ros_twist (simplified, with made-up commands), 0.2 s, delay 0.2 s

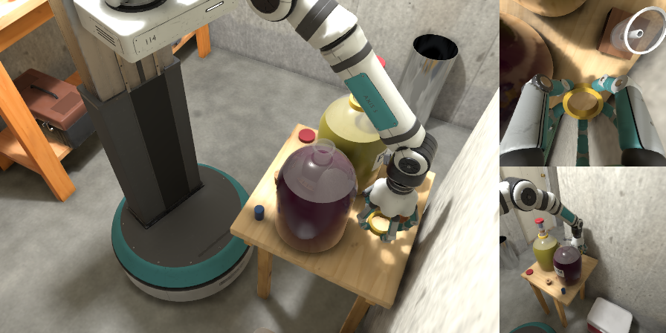R 714 153 100, 0 -3 -100, 98 -20 0, 60, tips 0 -37 147, 35 -11 146, 23 31 146, -23 32 146, -36 -11 146. Base. Camera 863 -427 964, -45 43 -78, 70 71 -1

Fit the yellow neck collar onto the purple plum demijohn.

twist: {linear: {x: -0.037, y: -0.020, z: 0.240}, angular: {x: 0.00, y: 0.00, z: 0.00}}
gripper: {position: 0.045}
thumb: {thumb_x: 0.000, thumb_y: 0.000, thumb_z: 0.000}
index: {index_x: 0.000, index_y: 0.000, index_z: 0.000}
middle: {middle_x: 0.000, middle_y: 0.000, middle_z: 0.000}
ring: {ring_x: 0.000, ring_y: 0.000, ring_z: 0.000}
little: {little_x: 0.000, little_y: 0.000, little_z: 0.000}
cmd_vel: {linear: {x: 0.000, y: 0.000}, angular: {z: 0.00}}
